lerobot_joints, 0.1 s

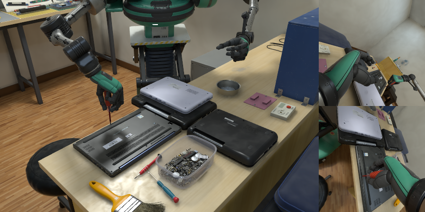R joints 60 48 -50 85 88 -81 -65, 532 -228 89, 6 -16 -99, 1 99 -16, 10, tips 16 33 124, 24 58 125, 7 56 125, -10 43 56, -22 42 51. L joints -66 58 32 138 41 22 95, 363 211 207, 37 -93 -2, -93 -36 -3, 42, tips 15 -18 124, 23 -75 126, 6 -75 125, -10 -40 66, -21 -39 60. Torso joints 227. Base. Camera 1373 -137 584, -85 8 -51, 11 99 -2
{"right_j1.pos": 59.8, "right_j2.pos": 47.7, "right_j3.pos": -50.0, "right_j4.pos": 84.6, "right_j5.pos": 87.7, "right_j6.pos": -81.1, "right_j7.pos": -64.8, "right_grip.pos": 10, "right_thumb_x.pos": 16.1, "right_thumb_y.pos": 32.6, "right_thumb_z.pos": 124.2, "right_index_x.pos": 24.3, "right_index_y.pos": 58.3, "right_index_z.pos": 125.3, "right_middle_x.pos": 6.6, "right_middle_y.pos": 56.0, "right_middle_z.pos": 124.7, "right_ring_x.pos": -9.8, "right_ring_y.pos": 43.5, "right_ring_z.pos": 55.8, "right_little_x.pos": -21.6, "right_little_y.pos": 42.3, "right_little_z.pos": 50.5, "left_j1.pos": -66.4, "left_j2.pos": 58.5, "left_j3.pos": 31.6, "left_j4.pos": 137.7, "left_j5.pos": 41.0, "left_j6.pos": 22.1, "left_j7.pos": 94.9, "left_grip.pos": 44, "left_thumb_x.pos": 14.5, "left_thumb_y.pos": -18.1, "left_thumb_z.pos": 124.5, "left_index_x.pos": 23.2, "left_index_y.pos": -74.8, "left_index_z.pos": 125.6, "left_middle_x.pos": 5.9, "left_middle_y.pos": -74.9, "left_middle_z.pos": 125.4, "left_ring_x.pos": -10.2, "left_ring_y.pos": -40.4, "left_ring_z.pos": 66.1, "left_little_x.pos": -21.4, "left_little_y.pos": -38.8, "left_little_z.pos": 59.6, "t1.pos": 227.1, "forward.pos": 0.0, "left.pos": 0.0, "turn_left.pos": 0.0}

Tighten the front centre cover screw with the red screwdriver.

{"right_j1.pos": 58.3, "right_j2.pos": 49.1, "right_j3.pos": -49.5, "right_j4.pos": 86.9, "right_j5.pos": 85.9, "right_j6.pos": -78.0, "right_j7.pos": -57.6, "right_grip.pos": 1, "right_thumb_x.pos": 17.6, "right_thumb_y.pos": 49.5, "right_thumb_z.pos": 118.3, "right_index_x.pos": 22.2, "right_index_y.pos": 49.2, "right_index_z.pos": 122.1, "right_middle_x.pos": 6.3, "right_middle_y.pos": 52.7, "right_middle_z.pos": 123.6, "right_ring_x.pos": -9.9, "right_ring_y.pos": 43.6, "right_ring_z.pos": 55.7, "right_little_x.pos": -21.2, "right_little_y.pos": 42.4, "right_little_z.pos": 50.5, "left_j1.pos": -66.3, "left_j2.pos": 58.5, "left_j3.pos": 31.6, "left_j4.pos": 137.7, "left_j5.pos": 41.1, "left_j6.pos": 22.0, "left_j7.pos": 94.9, "left_grip.pos": 44, "left_thumb_x.pos": 14.6, "left_thumb_y.pos": -18.2, "left_thumb_z.pos": 124.5, "left_index_x.pos": 23.2, "left_index_y.pos": -74.9, "left_index_z.pos": 125.5, "left_middle_x.pos": 5.9, "left_middle_y.pos": -75.0, "left_middle_z.pos": 125.4, "left_ring_x.pos": -10.2, "left_ring_y.pos": -40.5, "left_ring_z.pos": 65.6, "left_little_x.pos": -21.1, "left_little_y.pos": -38.8, "left_little_z.pos": 59.6, "t1.pos": 226.9, "forward.pos": 0.0, "left.pos": 0.0, "turn_left.pos": 0.0}
